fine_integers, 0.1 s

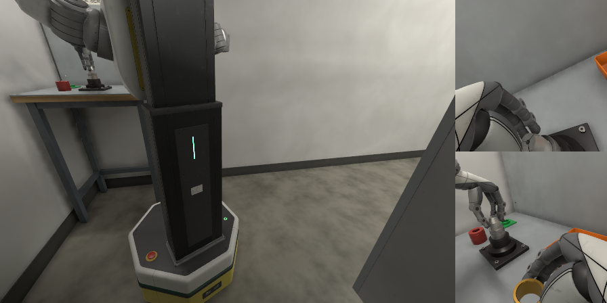R 502 25 972, -11 68 -72, 99 17 1, 33, tips 15 27 134, 25 75 135, 7 77 135, -11 47 60. L 667 226 996, 0 0 -100, -99 10 0, 31, tips 15 -27 134, 25 -74 136, 7 -74 135, -11 -68 131. Base. Camera -693 218 1022, 74 -51 -43, -56 -83 1
50233,2540,97238,-15997,-19006,-6477,3294,1469,2671,13363,2542,7474,13505,739,7695,13502,-1081,4684,6039,66660,22604,99573,21039,-23328,42,3075,1479,-2737,13367,2514,-7427,13579,686,-7438,13522,-1114,-6843,13119,0,0,0

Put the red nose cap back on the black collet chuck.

52883,5609,99521,-16112,-19120,-6330,1801,1718,6068,12162,2345,6045,13105,569,5710,12718,-1080,4691,6041,66923,24336,102429,20801,-23534,32,4915,1274,-1704,13367,2511,-8451,13524,686,-8519,13525,-1114,-8029,13120,8,18,0
